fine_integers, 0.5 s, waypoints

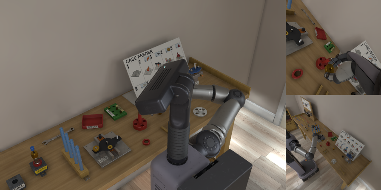R 439 -202 164, 0 0 -100, 100 1 0, 23, tips 13 21 104, 21 56 105, 5 57 105, -8 36 47. Base. Camera -410 486 1079, 63 -49 -60, -63 -78 -3
43859,-20180,16356,22054,22359,-7,2337,1285,2051,10430,2064,5624,10544,502,5672,10505,-823,3586,4692,0,0,0

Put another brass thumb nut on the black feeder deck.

43893,-20223,16291,22150,22245,6,845,1362,3163,10165,1880,4998,10333,491,5112,10312,-819,3496,4773,-562,7884,1
